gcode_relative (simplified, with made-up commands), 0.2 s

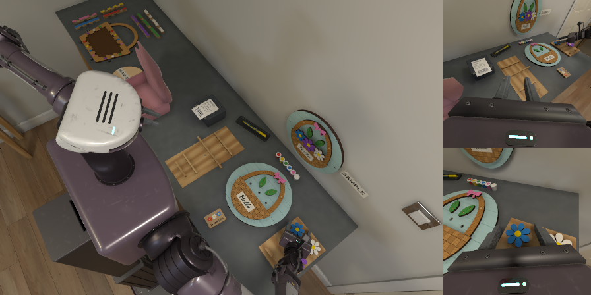R 517 -317 903, 74 35 -57, 43 -90 0, 73. L 263 338 1107, 69 -51 -51, -59 -81 0, 30. Base. Camera 74 -308 2063, 30 36 -88, 81 -58 4

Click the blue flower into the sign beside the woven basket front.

T1 G91 G1 X5.2 Y2.0 Z-11.3 A0.5 B0.0 C0.4 S73.0
T2 G91 G1 X0.4 Y0.1 Z-0.1
